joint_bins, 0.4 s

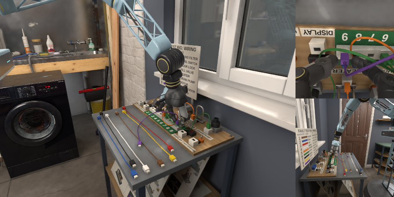R joints -19 67 -42 98 -96 -41 16, 781 -118 60, 21 6 -98, -4 100 5, 24, tips 0 -25 176, 30 123 159, 0 23 178, -30 123 158. Torso joints 648. Base. Camera 354 -707 447, 40 84 -36, 90 -44 -2

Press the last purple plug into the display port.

125 119 123 134 122 125 130 39 128 129 127 128 128 128 128 127 127 128 128 128 128 128 128 128
